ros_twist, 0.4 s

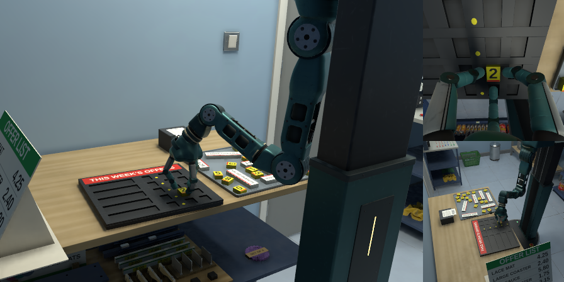R 355 188 828, 3 1 -100, -56 -83 -2, 40, tips 0 -28 152, 24 14 152, -25 14 152. Base. Camera -674 781 1377, 79 -52 -32, -54 -84 5

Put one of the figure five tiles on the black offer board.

twist: {linear: {x: 0.022, y: -0.039, z: 0.035}, angular: {x: -0.02, y: 0.04, z: -0.08}}
gripper: {position: 0.042}
thumb: {thumb_x: 0.000, thumb_y: -0.004, thumb_z: 0.002}
index: {index_x: 0.001, index_y: 0.000, index_z: 0.002}
middle: {middle_x: 0.000, middle_y: 0.000, middle_z: 0.000}
cmd_vel: {linear: {x: 0.000, y: 0.000}, angular: {z: 0.000}}
